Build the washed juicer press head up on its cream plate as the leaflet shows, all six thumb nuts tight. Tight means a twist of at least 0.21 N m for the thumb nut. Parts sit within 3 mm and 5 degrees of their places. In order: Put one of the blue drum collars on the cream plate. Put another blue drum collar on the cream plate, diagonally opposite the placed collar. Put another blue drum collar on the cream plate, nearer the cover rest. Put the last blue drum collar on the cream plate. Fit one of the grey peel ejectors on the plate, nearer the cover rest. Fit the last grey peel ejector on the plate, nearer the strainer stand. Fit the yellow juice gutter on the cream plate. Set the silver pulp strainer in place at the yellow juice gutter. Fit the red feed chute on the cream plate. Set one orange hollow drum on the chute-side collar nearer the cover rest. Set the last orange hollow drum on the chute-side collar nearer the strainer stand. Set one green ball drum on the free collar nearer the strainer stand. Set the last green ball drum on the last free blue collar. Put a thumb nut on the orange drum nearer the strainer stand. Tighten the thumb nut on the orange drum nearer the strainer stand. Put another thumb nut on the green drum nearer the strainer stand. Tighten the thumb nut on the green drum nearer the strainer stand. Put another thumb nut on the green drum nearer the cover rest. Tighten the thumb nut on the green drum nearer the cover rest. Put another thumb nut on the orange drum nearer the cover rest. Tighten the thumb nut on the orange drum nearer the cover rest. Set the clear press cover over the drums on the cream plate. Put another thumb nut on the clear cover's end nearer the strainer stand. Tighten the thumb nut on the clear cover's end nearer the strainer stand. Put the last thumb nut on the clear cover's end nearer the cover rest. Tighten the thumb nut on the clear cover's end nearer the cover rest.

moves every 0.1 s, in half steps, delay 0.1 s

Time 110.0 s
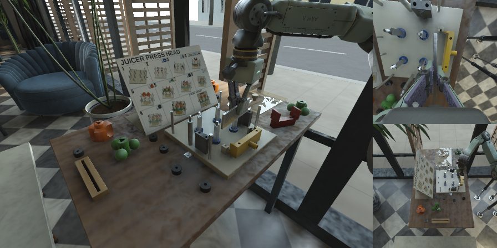C533 R541570371500600500570500429005e630518374

R523546507500510500500
R514540502
R507532501500502500500
R504528500
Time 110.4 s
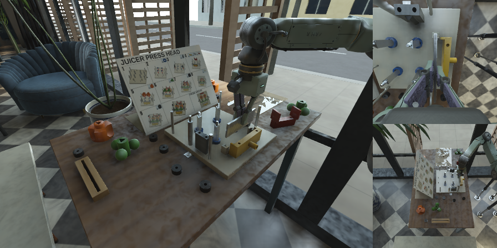C533 R546579372500600500566500425005e636523373

R503524501e502502499
R500520500
R500514500
R500510500
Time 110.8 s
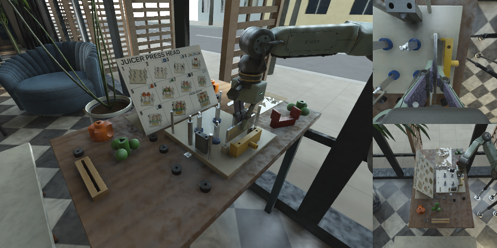C533 R546584372500600500566500424005e637524373

hold
R500502500
hold
R500502500
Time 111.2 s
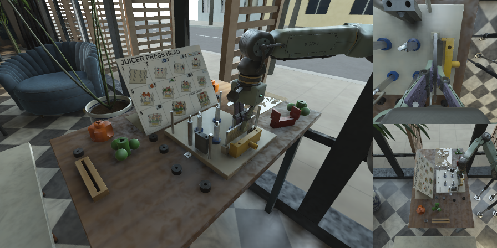C533 R546585372500600500566500424005e637525373

hold
hold
hold
R500502500500502500500
R500506500
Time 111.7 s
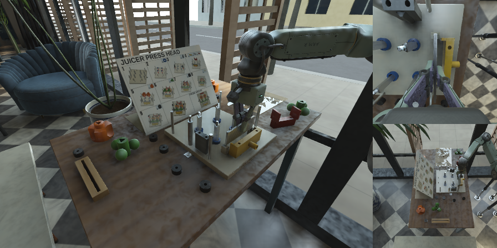C533 R546586372500600500565500424005e637525373

R500508500
R500508500
hold
R500504500501500497500
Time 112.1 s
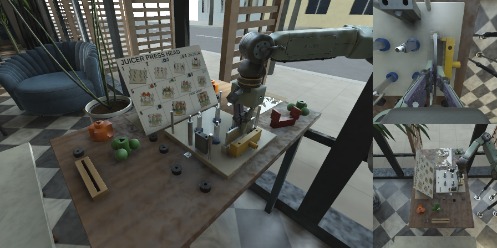C533 R546587372499600499565500424005e637526373

hold
R500504500
hold
R498502501
R497502503
R498502501
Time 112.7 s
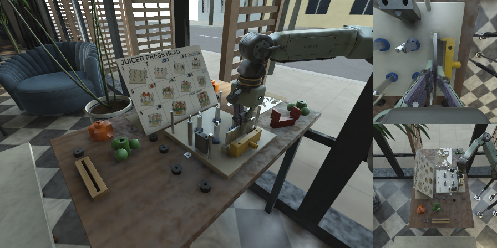C533 R546587372500600499565500424005e637526373

R502502499
R503502497
R505502496
hold
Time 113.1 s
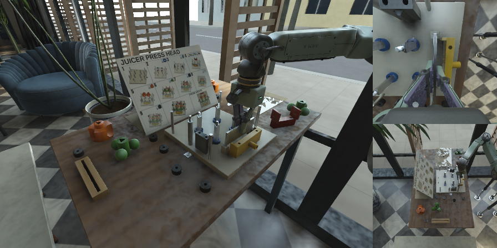C533 R546587372499600500565500424005e637526373

R501502502
R499502503
hold
hold
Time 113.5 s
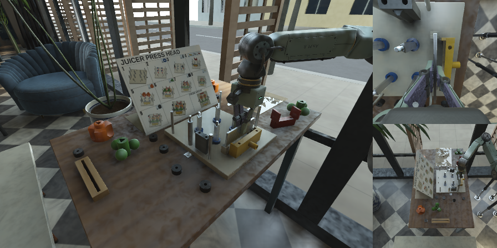C533 R546587372500600499565500424005e637526373

R500502500
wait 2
R502502504
R503502505
R501502502
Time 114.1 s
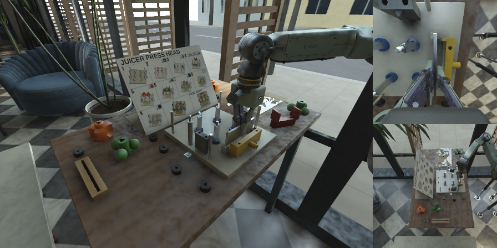C533 R546587372500600499565500424005e637526373

R499500498
R496500495
R496500495
R499500498
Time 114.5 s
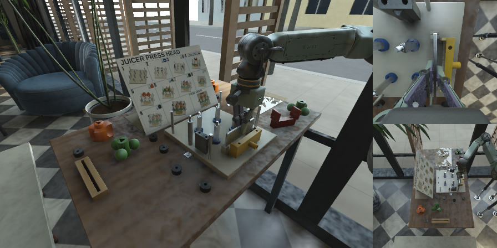C533 R546587372501600500565500424005e636525374

R501500502
R499500503
R497498503
hold
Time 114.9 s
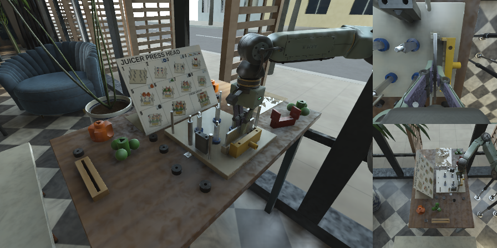C533 R546587372501600500565499424005e636526374

R502498499
R503500497
R505500496
R502500499
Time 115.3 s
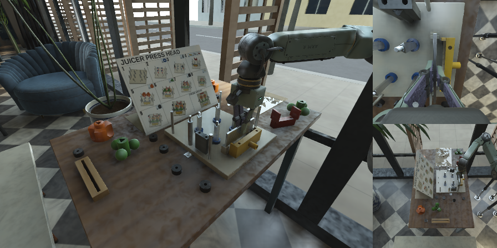C533 R546587372500600500565500424005e637525373

R498500501
hold
hold
hold
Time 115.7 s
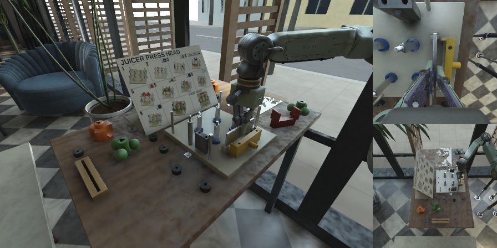C533 R546587372500600500565500424005e637525374

R500506500
R500516500
R500524500
R500526500
R500520500
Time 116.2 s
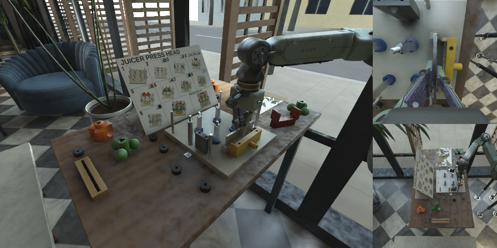C533 R546591372500600500565500424005e636527374

R500514500
hold
hold
hold
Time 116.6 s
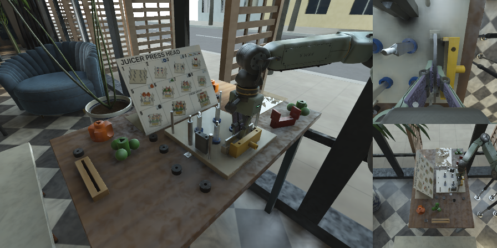C533 R546593372501600501565500424005e636528375

R500504500498500501510
R500504500498500501507
hold
hold
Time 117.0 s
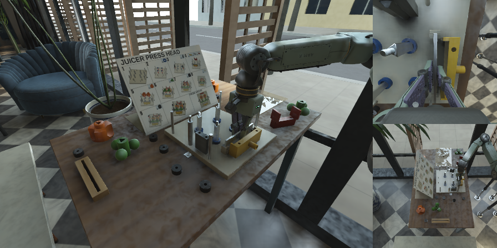C533 R546594372501600500565499424013e636528375

hold
hold
R500488500
R500476500
R500460500
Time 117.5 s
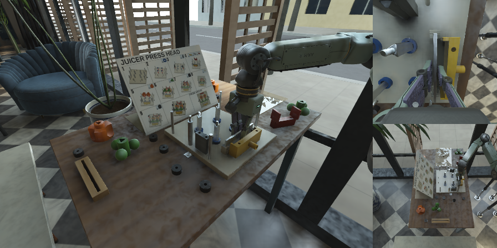C533 R546593372500600500565499424013e636528374

R503448501500502500533
R520448506500504500500
R541456512500508500500
R566466518500514500500
